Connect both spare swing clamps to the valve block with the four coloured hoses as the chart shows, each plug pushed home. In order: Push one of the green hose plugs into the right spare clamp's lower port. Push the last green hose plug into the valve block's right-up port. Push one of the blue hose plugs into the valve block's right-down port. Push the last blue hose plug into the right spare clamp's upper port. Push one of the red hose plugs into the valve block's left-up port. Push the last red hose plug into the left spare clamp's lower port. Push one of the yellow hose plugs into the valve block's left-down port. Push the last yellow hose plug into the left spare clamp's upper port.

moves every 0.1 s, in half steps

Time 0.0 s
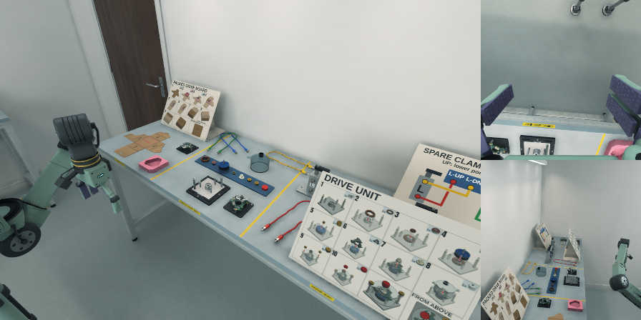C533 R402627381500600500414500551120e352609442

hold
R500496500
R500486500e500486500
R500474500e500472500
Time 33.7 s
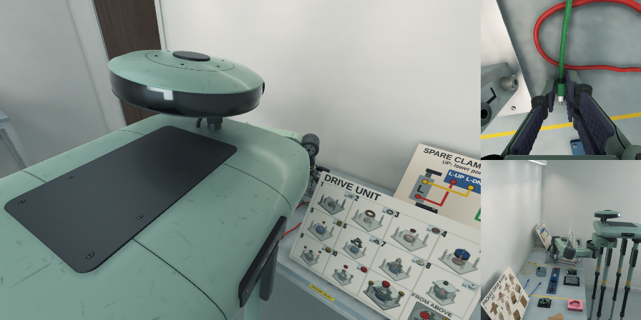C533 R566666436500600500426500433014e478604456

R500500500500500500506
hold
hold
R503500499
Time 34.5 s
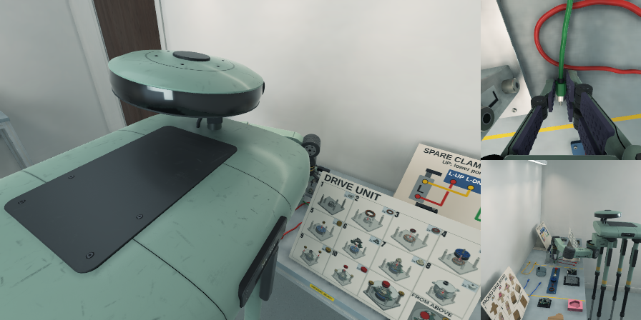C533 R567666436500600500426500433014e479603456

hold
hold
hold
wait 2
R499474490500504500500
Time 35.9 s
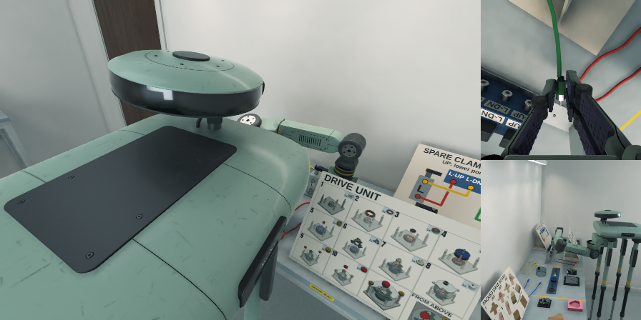C533 R593651410499600501402499520014e517600456

R602520436501572498500
R587524448499554497500
R566524462499534497500
R538518479499518497500
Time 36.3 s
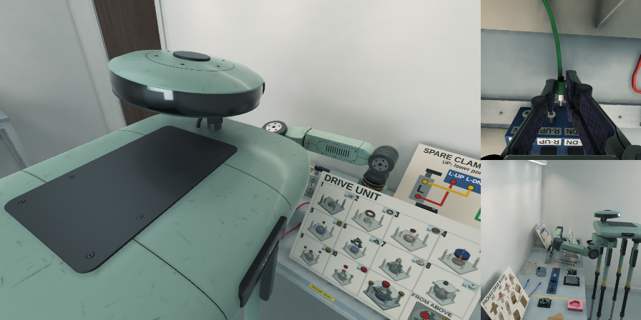C533 R611656399500600502418499557014e538604450

hold
R501500503
hold
hold
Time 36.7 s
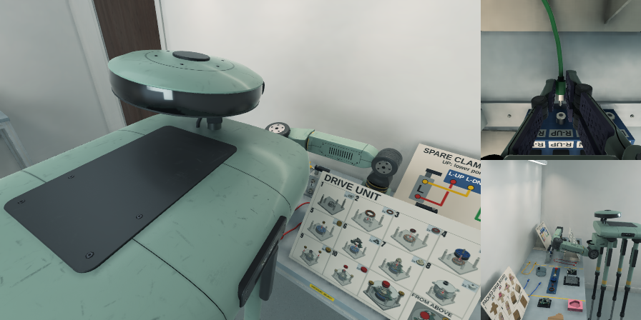C533 R613656398501600502420500560014e539604449

hold
R506500509495500504500
R511502517490500508500
R516502520486498510500
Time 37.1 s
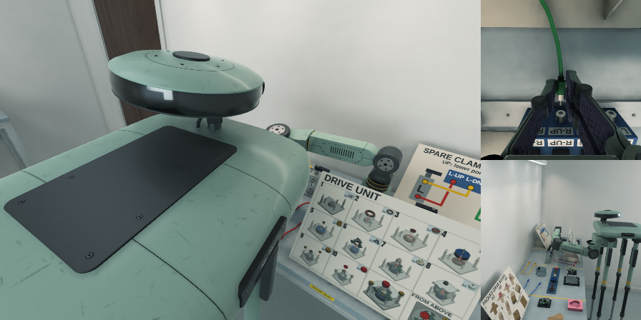C533 R614657401498600497420500560014e539606449

R514500519487498508500
R512500515492500504500
R508500510
R506500509
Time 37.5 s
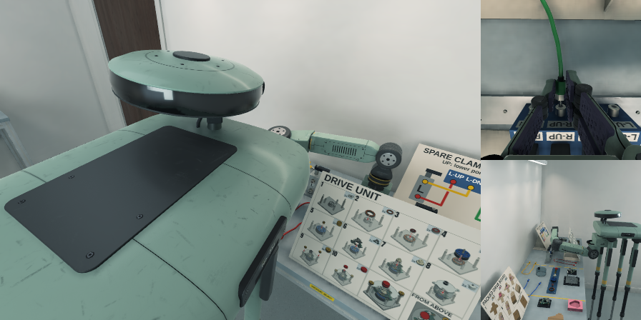C533 R617657403495600492420500559014e540608449

R506500509
hold
hold
hold
R504498505500500500500
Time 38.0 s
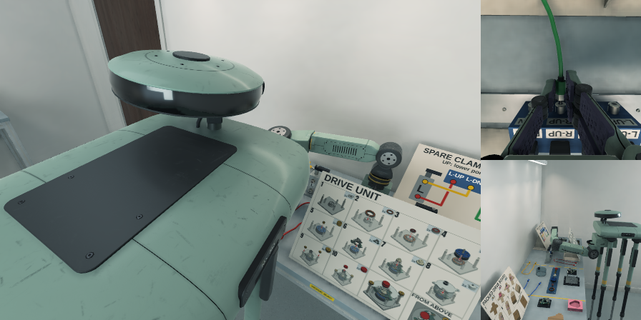C533 R617657404494600492419500559014e541608449

R508498510
R511498512
R509498511
R507500507
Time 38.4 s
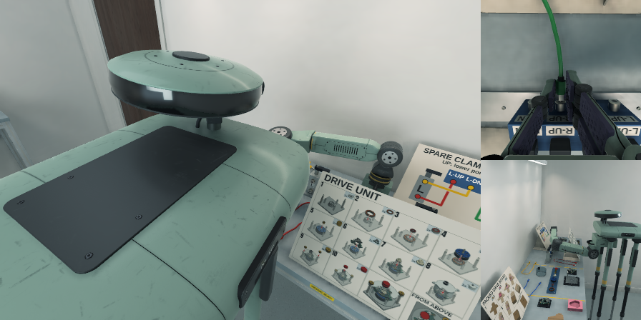C533 R618657405493599491420500559014e541608449

R504500505501498498514
R504500505501498498505
R502500501
hold
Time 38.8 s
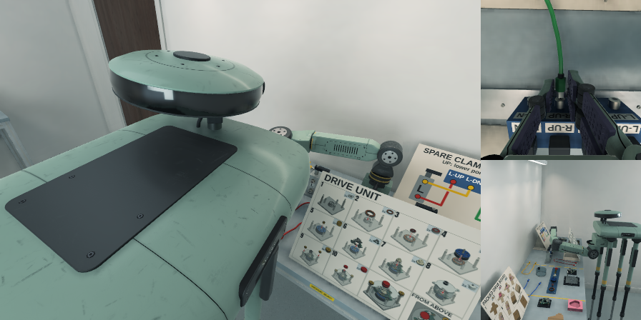C533 R618657406494599491419500559019e541608449

R499500497504500498500
R498504496510502492500
R494506494515502488500
R494504494511502491500
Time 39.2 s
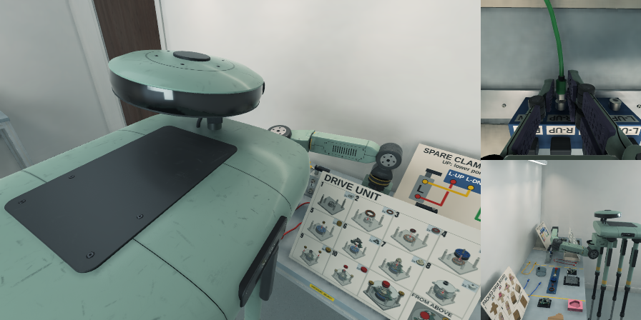C533 R618657405498600497420500559019e540607449

R498502496506500494500
hold
hold
hold
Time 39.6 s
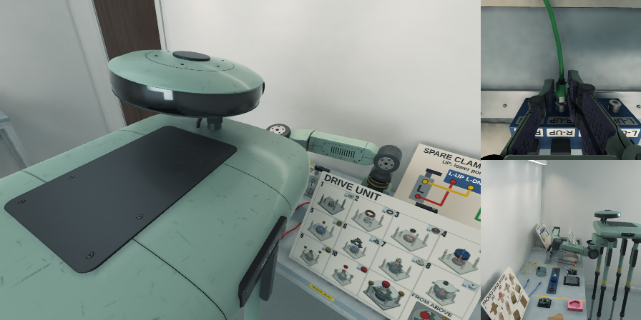C533 R618658404500600500420500559019e539606449

R500500500499500502488
hold
R500500500500500500500
hold
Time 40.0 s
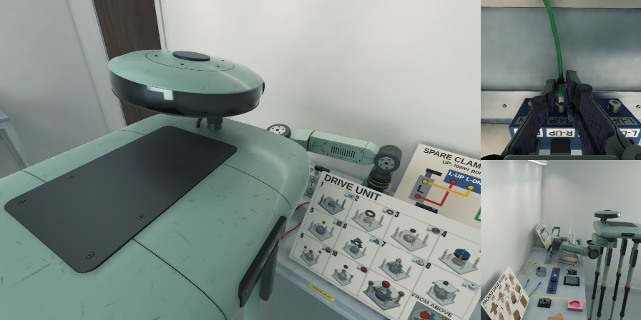C533 R617658404500600500420500559014e540606449

hold
hold
R501500503
R504500505
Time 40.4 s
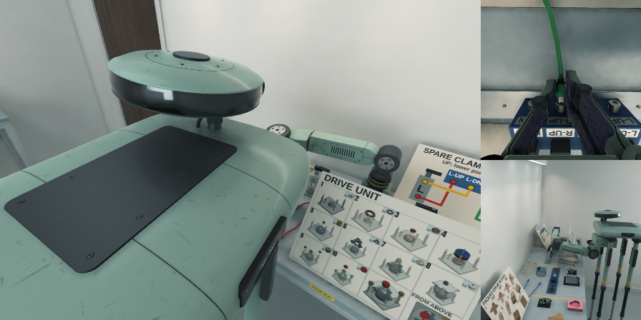C533 R617658404500600500420500560013e540606450

R504500508
R508500510
R506500509
R504500505
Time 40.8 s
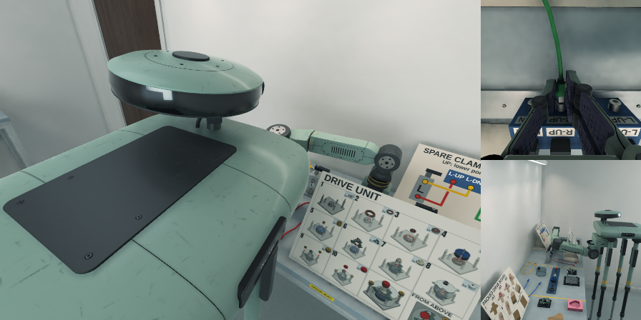C533 R618658405499600499420500560013e540606449

R502500501
R500500500
R498500499
hold
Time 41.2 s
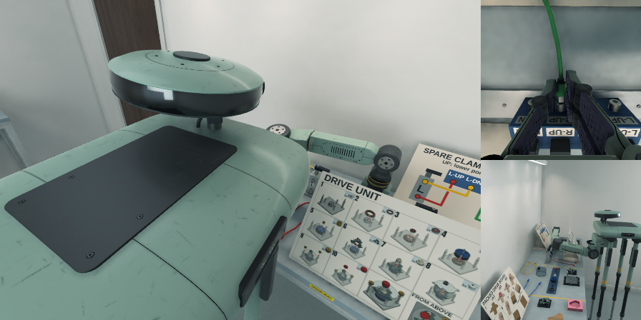C533 R618658405500600500420500559013e539606450

hold
R500500500
R500500500500500500515
R502500501500500500506
hold
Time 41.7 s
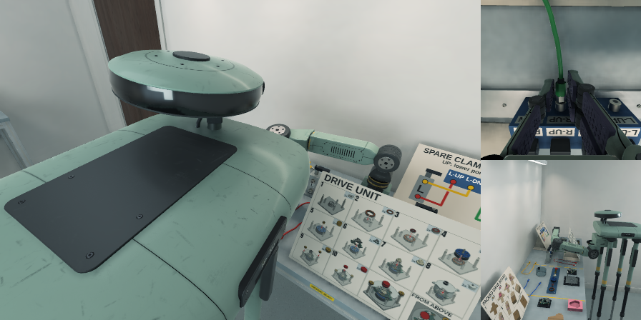C533 R618658405500600500420500559020e539606450

hold
R498500499
R497500498
R498500496
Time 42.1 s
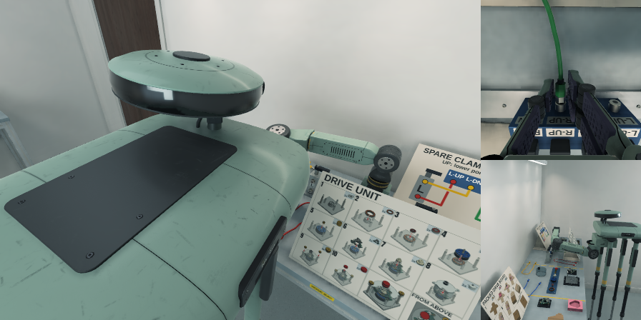C533 R617658405500600500420500559020e539606450

hold
hold
R498500499500500500488
hold
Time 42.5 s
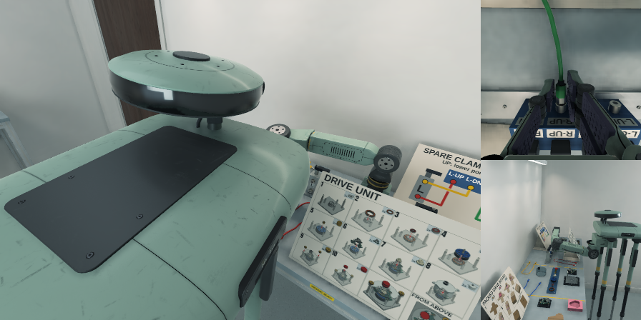C533 R617658404500600500420500560015e539606450

hold
hold
hold
hold
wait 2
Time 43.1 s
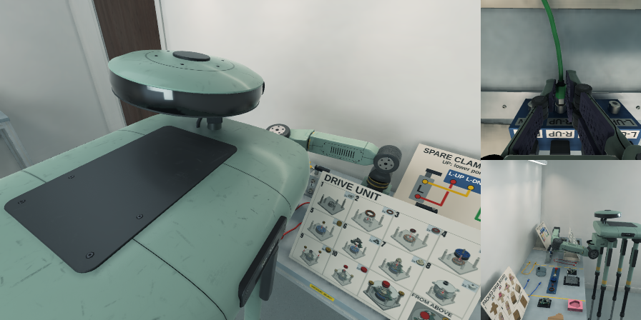C533 R617658404500600500420500559013e539606450

R504498505500498500500
R507500507
R508500510
R509500511
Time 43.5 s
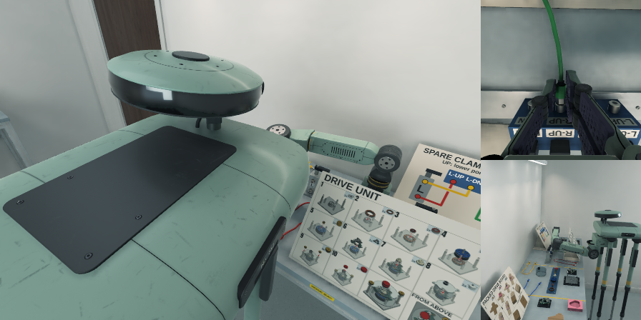C533 R618658405499600499419500559013e540606449

R508500510501498498500
hold
R504500505
R503500502
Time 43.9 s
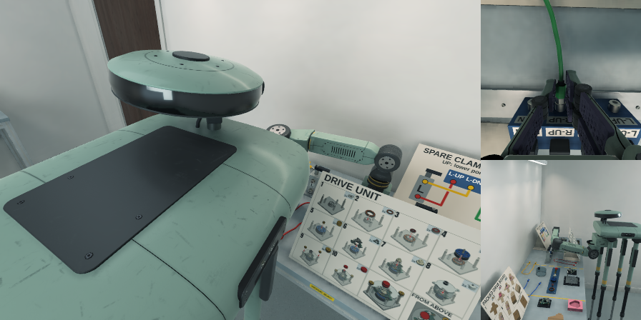C533 R618658405499600499419500558013e540606449

R500500500
R498500499
hold
hold
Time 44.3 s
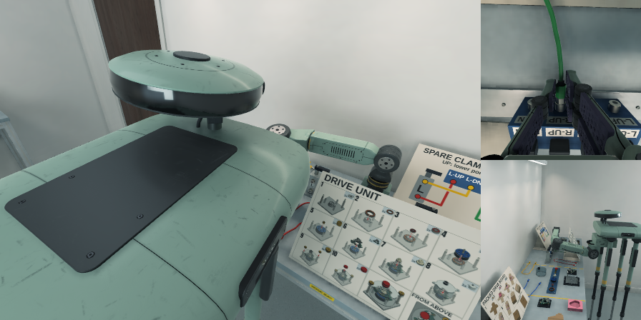C533 R618658405500600500419500558013e539606450

R499500497500500500517
hold
hold
hold
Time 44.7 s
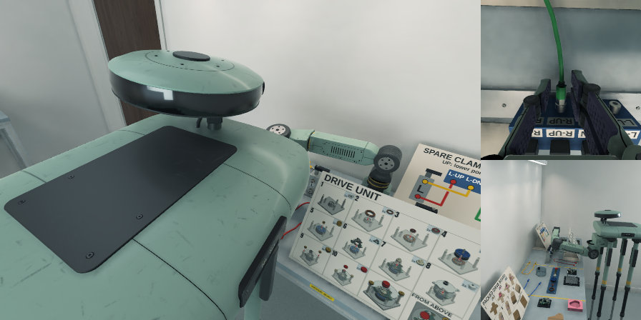C533 R618658404500600500419500558030e540606449

hold
hold
R497486498
R492464494
R474438502500488500500
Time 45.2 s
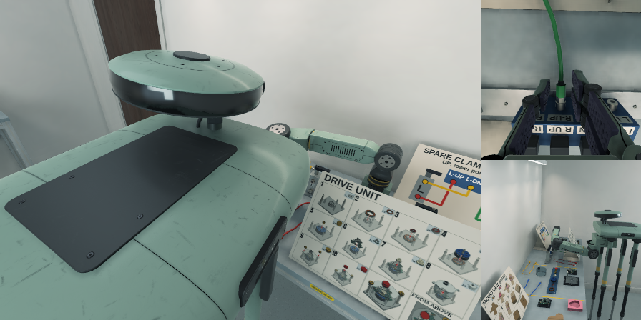C533 R617654404500600500419500558030e539604449

R451420516499470502500
R430410533496454502500
R418410544496444502500
R407414554496434502500
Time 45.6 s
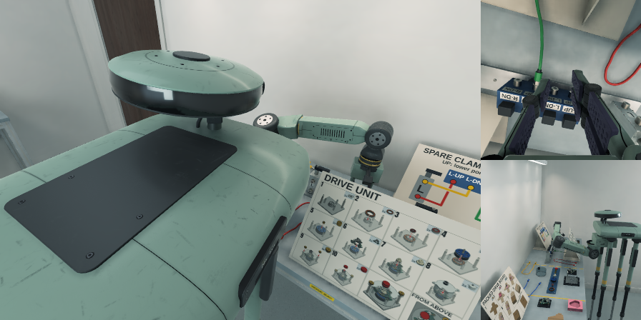C533 R604637409500600498406501533030e526595452

R403422560496426502500
R401438566497422501500
R398454574499416502500
R394472581499410502500
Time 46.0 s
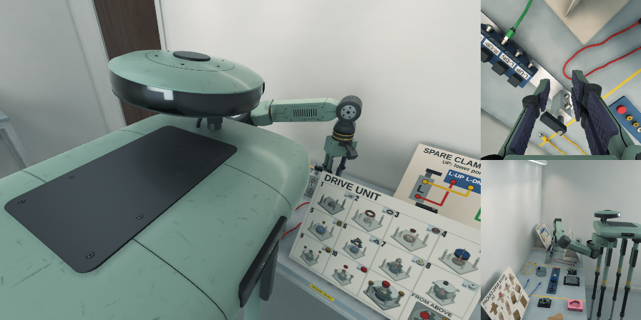C533 R584624422502600497402502479030e500587453

R396488585499408502500
R400504590499406502500
R398518596501402503500
R401526595501402503500
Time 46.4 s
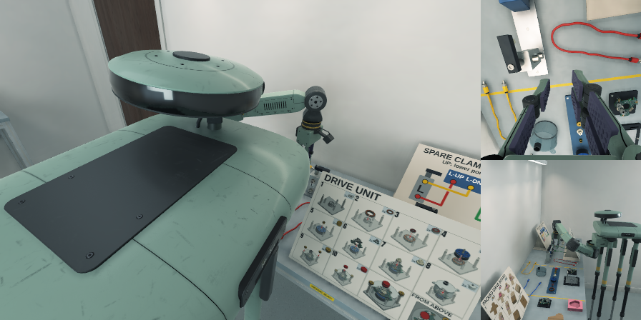C533 R563624440503600498436501423030e473585448

R404530597501402503500
R407528597501402503500e416504461
R407526597501402503500e428520471
R407520597499402502500e438516471
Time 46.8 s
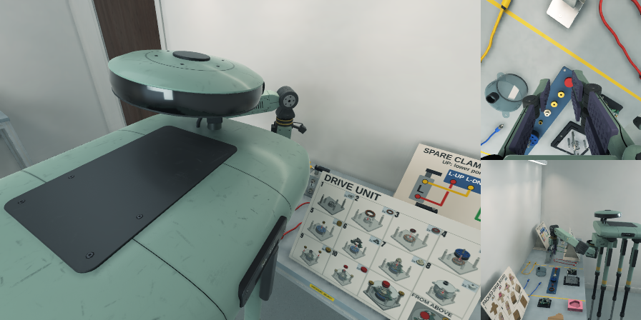C533 R543630459503600500501500400030e455587440

R406516598499398502500
R405510600501396503500
R405508600502394501500e468496472
R408510600500394500500e474516488
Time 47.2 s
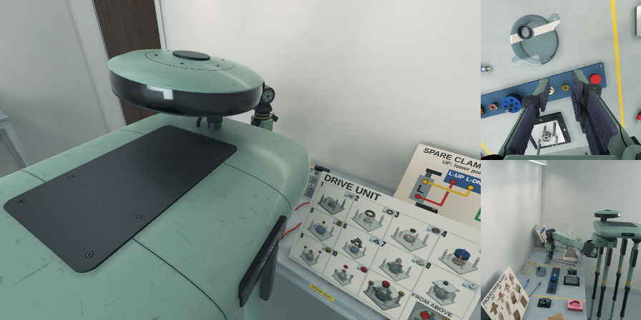C533 R523632479502600500568499426030e446587433

R412514597500392500500e484514495
R417522596500392500500e493502496
R421532594501392503500e502500501
R426544590501394503500
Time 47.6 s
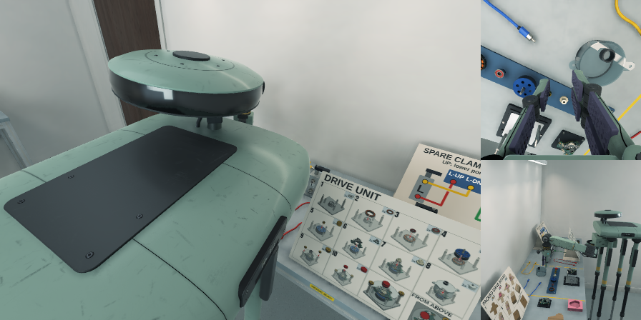C533 R505637498501600500600499494030e444589432

R433556590501396503500
R445560576501408503500
R461554558502428501500
R477538538502454501500
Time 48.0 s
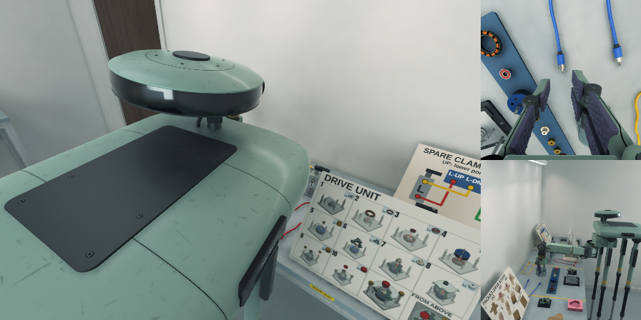C533 R493648513500600499583500556030e446592436

R491518518502478501500
hold
hold
hold
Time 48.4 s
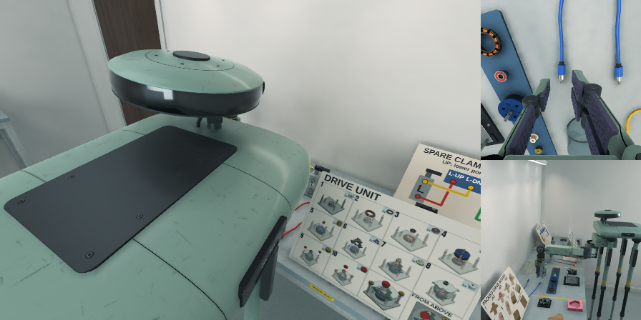C533 R491650516500600500577500564030e447593437

R502500501
R502504501
R499518504
R497534508
R495550511
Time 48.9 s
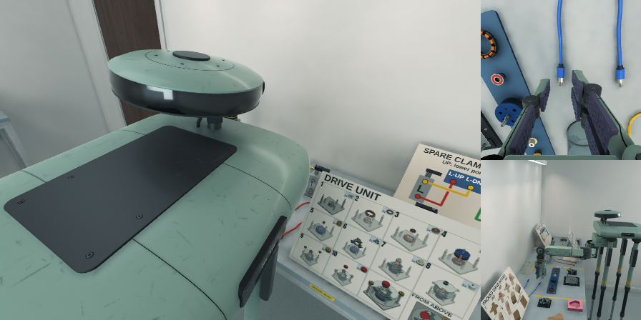C533 R491653516500600500577500564030e447595438

R493558510
R496556507
R498542503
R499526502
